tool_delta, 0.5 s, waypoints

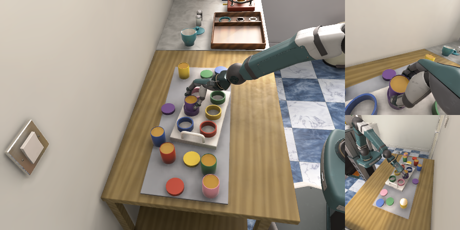R 10 721 762, -51 83 -24, -43 0 90, 49, tips 15 14 124, 21 78 125, 4 78 125. Base. Camera 806, -7 72 69, 100 10 0

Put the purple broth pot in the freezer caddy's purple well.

R499500501500500500505t500496500i500503500m500503500 B500500500
